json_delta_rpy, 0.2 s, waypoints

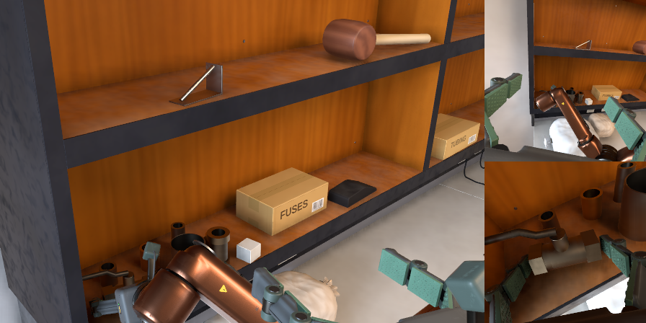R 750 -356 21, 42 -74 -53, -87 -49 0, 117. L 439 39 375, 51 -86 -7, -86 -49 -15, 138. Camera 504 454 667, 3 -91 -40, -100 -4 1

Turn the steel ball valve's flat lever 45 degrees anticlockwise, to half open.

{"right": {"position": {"x": 0.6, "y": -0.8, "z": -0.2}, "grip": 0.64}, "left": {"position": {"x": 0.1, "y": -0.3, "z": 0.0}}}
